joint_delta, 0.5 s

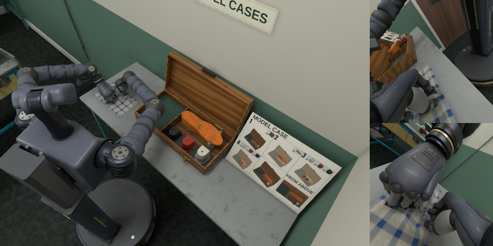R joints 80 -3 -92 58 91 -46 -15, 579 177 17, 1 2 -100, 32 95 3, 4, tips 15 31 126, 21 51 126, 4 50 126, -12 54 121, -28 49 109. L joints 88 54 -104 92 128 -65 -85, 476 211 16, 0 -2 -100, 32 95 -2, 6, tips 14 -29 125, 21 -48 125, 4 -51 126, -12 -48 122, -28 -52 110. Torso joints 606. Base. Camera -206 -612 1122, 54 24 -81, 41 -91 0

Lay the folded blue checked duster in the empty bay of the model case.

R515507509516499486512496t502523493i498486495m501494497r500492500l500499500 L515507510511502483517494t502476493i498509496m500504497r500501500l501503500 B500500500
